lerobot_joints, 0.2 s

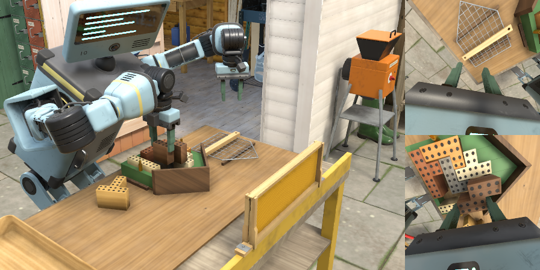R joints 138 35 -85 115 -71 97 3, 424 -125 143, 0 0 -100, 98 -21 0, 58. L joints 144 43 -88 97 109 -104 -1, 503 222 193, 0 0 -100, -86 -52 0, 46. Torso joints 343. Base. Camera 1091 -1177 754, -41 81 -42, 90 45 -1
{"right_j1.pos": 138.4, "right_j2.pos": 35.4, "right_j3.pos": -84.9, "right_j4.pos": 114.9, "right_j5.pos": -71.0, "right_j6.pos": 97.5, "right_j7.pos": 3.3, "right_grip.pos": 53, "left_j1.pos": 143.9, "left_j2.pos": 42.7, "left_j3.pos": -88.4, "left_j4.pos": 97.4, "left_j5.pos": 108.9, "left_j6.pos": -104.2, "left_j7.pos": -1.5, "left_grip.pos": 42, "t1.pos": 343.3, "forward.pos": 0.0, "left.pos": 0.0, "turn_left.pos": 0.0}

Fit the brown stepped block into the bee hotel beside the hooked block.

{"right_j1.pos": 137.9, "right_j2.pos": 35.7, "right_j3.pos": -85.2, "right_j4.pos": 115.0, "right_j5.pos": -71.7, "right_j6.pos": 97.2, "right_j7.pos": 3.0, "right_grip.pos": 43, "left_j1.pos": 143.9, "left_j2.pos": 42.7, "left_j3.pos": -88.4, "left_j4.pos": 97.4, "left_j5.pos": 108.9, "left_j6.pos": -104.2, "left_j7.pos": -1.5, "left_grip.pos": 42, "t1.pos": 343.3, "forward.pos": -0.2, "left.pos": 0.0, "turn_left.pos": 0.0}
